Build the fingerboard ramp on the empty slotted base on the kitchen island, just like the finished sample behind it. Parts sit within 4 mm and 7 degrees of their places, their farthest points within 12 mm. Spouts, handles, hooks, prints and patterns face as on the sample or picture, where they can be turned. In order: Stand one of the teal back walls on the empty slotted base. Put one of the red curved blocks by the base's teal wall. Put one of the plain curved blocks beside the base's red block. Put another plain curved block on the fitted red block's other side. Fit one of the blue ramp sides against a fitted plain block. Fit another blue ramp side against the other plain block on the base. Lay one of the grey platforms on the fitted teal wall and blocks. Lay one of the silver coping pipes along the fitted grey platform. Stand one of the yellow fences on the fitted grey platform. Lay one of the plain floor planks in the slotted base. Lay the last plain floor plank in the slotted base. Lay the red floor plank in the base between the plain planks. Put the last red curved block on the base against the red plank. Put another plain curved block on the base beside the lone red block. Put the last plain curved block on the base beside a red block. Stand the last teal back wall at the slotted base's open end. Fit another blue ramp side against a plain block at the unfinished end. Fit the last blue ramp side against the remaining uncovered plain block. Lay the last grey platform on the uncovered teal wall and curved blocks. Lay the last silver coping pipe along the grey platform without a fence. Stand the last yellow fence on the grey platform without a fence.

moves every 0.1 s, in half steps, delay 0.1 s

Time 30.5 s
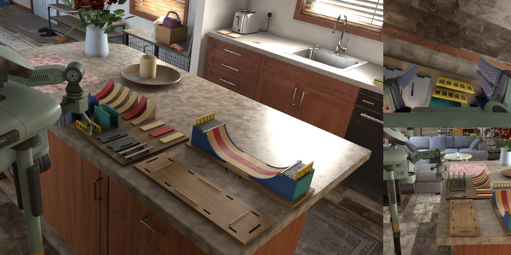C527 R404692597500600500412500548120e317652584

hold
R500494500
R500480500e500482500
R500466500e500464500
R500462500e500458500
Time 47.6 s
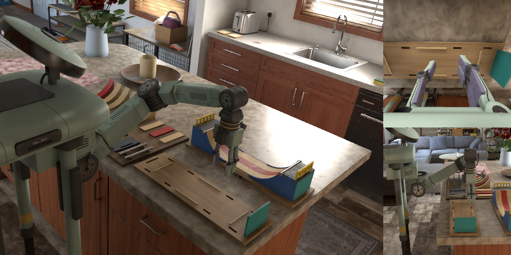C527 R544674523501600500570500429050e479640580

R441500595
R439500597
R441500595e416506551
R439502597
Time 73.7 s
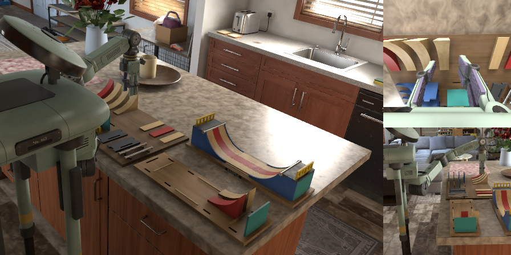C527 R447676674500600499569499427050e399648605

hold
hold
hold
R500512500
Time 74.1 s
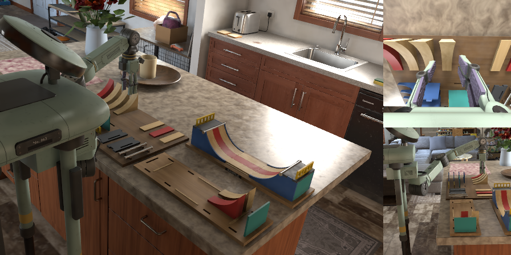C527 R445675676500600500571500429050e400648606

R500526500
R500548500
R500564500
R500572500
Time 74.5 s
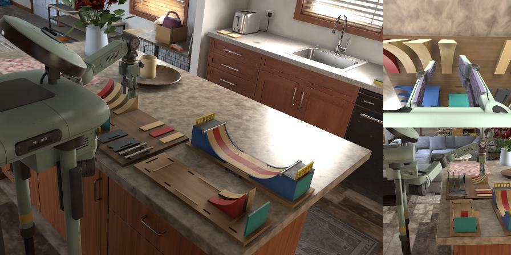C527 R445682676500600500571500429050e397650606

R499574498
R500556500
R500536500
R500516500
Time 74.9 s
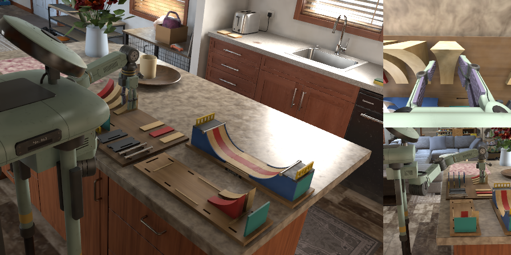C527 R445695676500600500570500429050e392657607

hold
hold
R500500500500500500460
R500500500500500500460
R500500500500500500460
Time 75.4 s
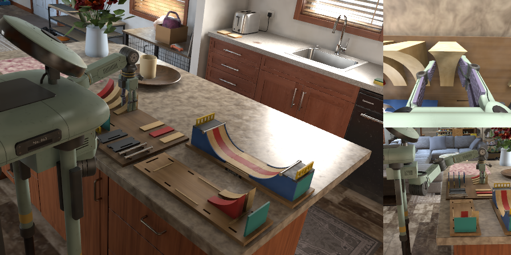C527 R445697676500600500571500429050e392658607

R502500499500500500460
R502500499500500500461
hold
hold
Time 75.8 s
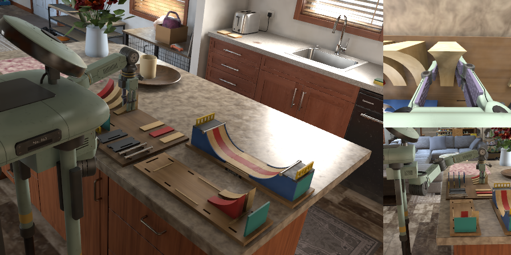C527 R445697676500600500571500429036e392658607

hold
hold
hold
R502486499500502500500
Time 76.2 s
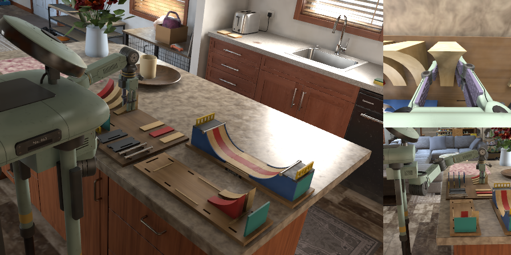C527 R445697676500600500571500429036e392658607

R504474492
R513470473500506500500
R523476451500512500500
R538484427500518500500
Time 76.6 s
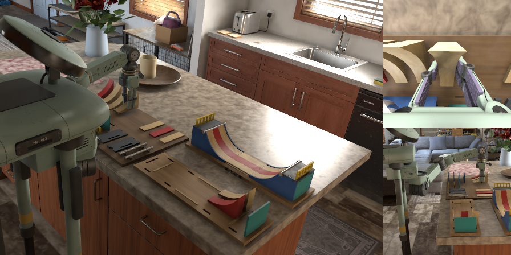C527 R447693674500600500569500428036e391656606

R545488410498522501500
R551490401497524500500
R551490401497524500500
R551490401499526498500
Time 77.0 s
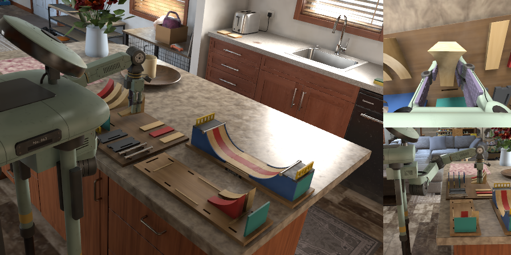C527 R455690657500600501558501418036e386654603

R551490401497526500500
R551492401497524500500
R554492398497524500500
R553492399500524500500
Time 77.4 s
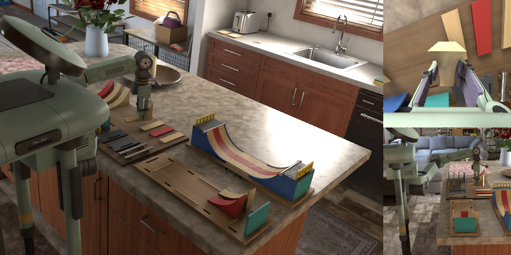C527 R466688636500600500542500409036e386652602

R551490401500524500500
R554490398497526500500
R554490401497526500500
R553490399497524500500
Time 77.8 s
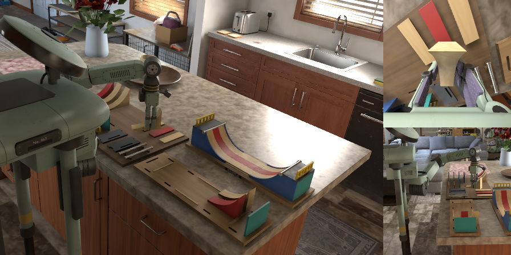C527 R476686615500600501526501403036e390649603

R553490399499524498500
R551490401499524498500
R551490401500526500500e564486510
R552490402498524501500
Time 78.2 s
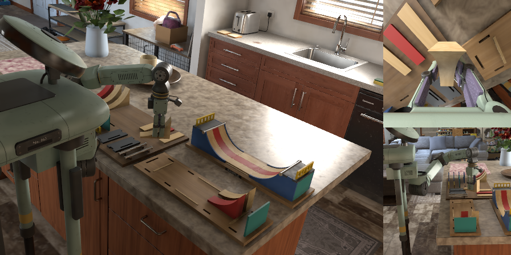C527 R487684595500600501508501400036e400645605

R553490399497524500500
R552492402499524498500
R553490399499526498500e591492503
R553490399499526498500e604506503
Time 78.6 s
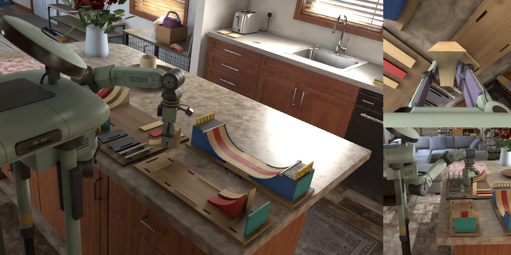C527 R497683574500600500491500400036e415641605

R552492402499524498500e601500493
R551492403500524500500
R553488399500524500500e607494476
R549490402499524498500e611510476
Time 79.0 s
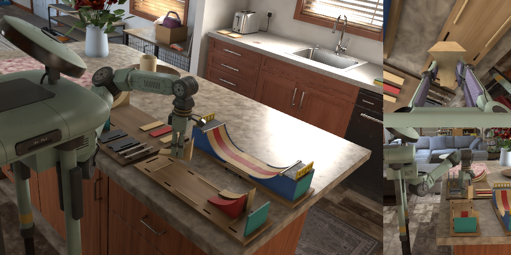C527 R508681553500600501473500404036e436640603

R551492403497524500500e604506466
R551492403499524498500e595490453
R551490401499524498500e591490445
R551490401499524498500e602510443
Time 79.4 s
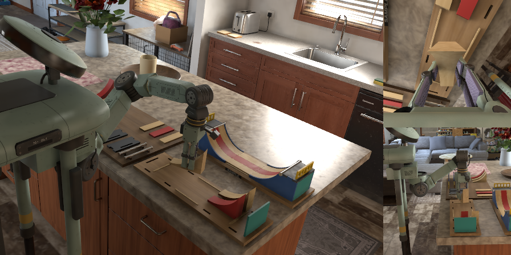C527 R519679533499600500457500410036e458640596

R552490402499524498500e600518437
R551492403499524498500
R549490402499526498500
R549490407499524498500
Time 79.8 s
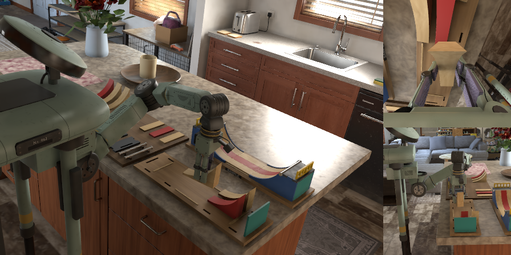C527 R529677512499600500442500419036e478641582

R544494418499520498500
R532512439499514498500
R520534463500510497500
R511560485
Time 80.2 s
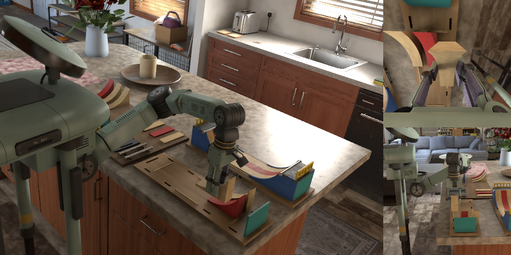C527 R538677495499600500430500428036e489640567

R505574496
R500564500
R498546501
R498520501
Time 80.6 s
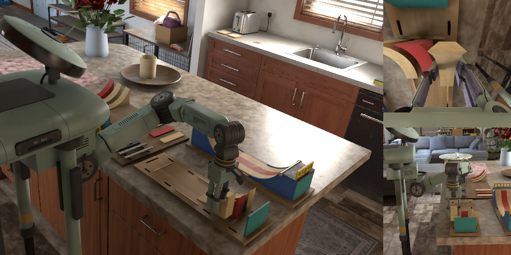C527 R539690493500600500429500430036e492646568

hold
hold
R500500500
hold
R500508500
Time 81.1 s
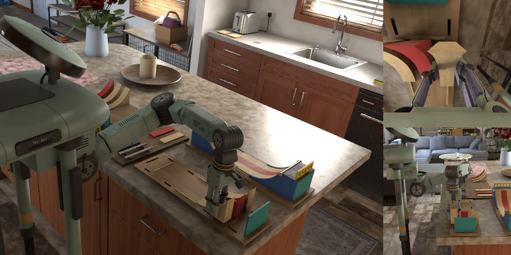C527 R539693493500600500429500430036e492647569

R500516500
R502520499
R500518497
R500510497
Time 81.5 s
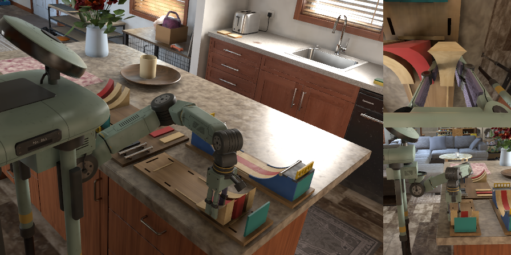C527 R539696493500600500429500430036e492648569

R500504500500500500510
R500502500500500500506
hold
R500500500
